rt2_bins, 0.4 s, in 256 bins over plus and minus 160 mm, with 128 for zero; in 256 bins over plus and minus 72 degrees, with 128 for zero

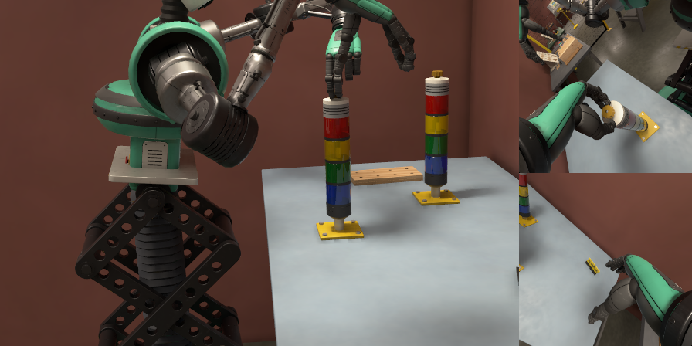R 380 -399 426, 0 1 -100, 100 0 0, 96, tips 15 -12 123, 21 106 124, 4 106 125, -13 107 122, -28 104 102. L 395 -78 334, 0 1 -100, 36 93 0, 33, tips 15 -23 124, 23 -71 126, 6 -71 125, -10 -41 63, -22 -40 57. Base. Camera 32 -1574 580, 11 96 -27, 99 -13 -6

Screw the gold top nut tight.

0 128 128 128 128 128 128 0 128 128 128 128 128 128 128 128 128 128 128 128 128 128 128 127 128 128 129 128 204 168 128 128 128 128 128 128 128 128 128 128 128 130 128 128 129 128 128 128
